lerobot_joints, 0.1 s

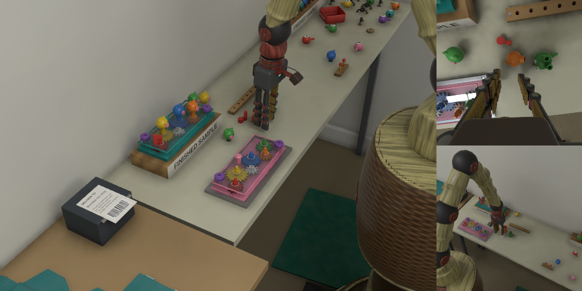R joints 22 32 4 125 5 16 -5, 487 -151 40, 5 -2 -100, -35 -94 1, 37. Torso joints 214. Base. Camera 247 1080 931, 23 -75 -62, -96 -28 -2
{"j1.pos": 21.6, "j2.pos": 31.5, "j3.pos": 4.1, "j4.pos": 125.2, "j5.pos": 4.6, "j6.pos": 15.6, "j7.pos": -5.3, "grip.pos": 28, "t1.pos": 213.7, "forward.pos": 0.0, "left.pos": 0.0, "turn_left.pos": 0.0}

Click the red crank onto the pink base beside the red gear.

{"j1.pos": 21.6, "j2.pos": 35.8, "j3.pos": 2.2, "j4.pos": 118.6, "j5.pos": 2.6, "j6.pos": 29.3, "j7.pos": -3.3, "grip.pos": 28, "t1.pos": 213.7, "forward.pos": -0.1, "left.pos": 0.0, "turn_left.pos": 0.0}
